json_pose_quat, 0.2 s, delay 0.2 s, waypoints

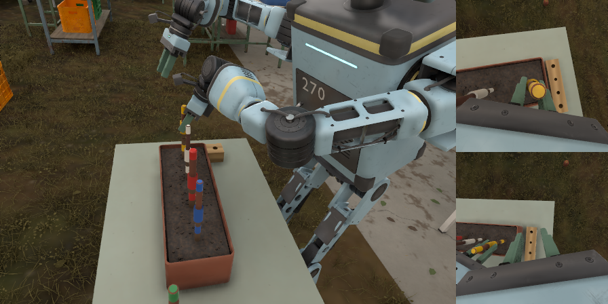R 427 -393 345, 43 0 -90, 0 -100 0, 36. L 419 -228 233, 36 -28 -89, -62 -79 0, 22. Base. Camera 701 493 706, -43 -69 -59, -88 47 9
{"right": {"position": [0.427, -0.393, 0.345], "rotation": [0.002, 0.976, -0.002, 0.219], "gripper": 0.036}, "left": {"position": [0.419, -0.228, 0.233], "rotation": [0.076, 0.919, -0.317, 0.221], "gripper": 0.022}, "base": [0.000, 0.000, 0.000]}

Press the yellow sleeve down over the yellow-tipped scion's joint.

{"left": {"position": [0.419, -0.228, 0.215], "rotation": [0.076, 0.917, -0.323, 0.222], "gripper": 0.011}, "base": [0.000, 0.000, 0.001]}
